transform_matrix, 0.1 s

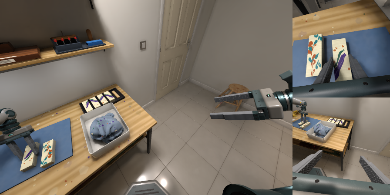R 394 -344 348, 47 63 -62, 74 -67 -12, 128. L 389 660 35, -50 -25 -83, -45 89 0, 49. Base. Camera 136 -7 676, 73 -7 -68, -10 -100 0
right matrix: 0.490 0.737 0.466 0.394 0.400 -0.665 0.631 -0.344 0.774 -0.123 -0.621 0.348; gripper: 0.128
left matrix: -0.738 -0.451 -0.502 0.389 -0.375 0.893 -0.251 0.660 0.561 0.003 -0.828 0.035; gripper: 0.049
base: 0.000 0.000 0.000

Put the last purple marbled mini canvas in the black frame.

right matrix: 0.489 0.737 0.467 0.393 0.399 -0.665 0.631 -0.344 0.775 -0.122 -0.620 0.348
left matrix: -0.738 -0.451 -0.501 0.389 -0.375 0.892 -0.251 0.660 0.561 0.003 -0.828 0.056; gripper: 0.037
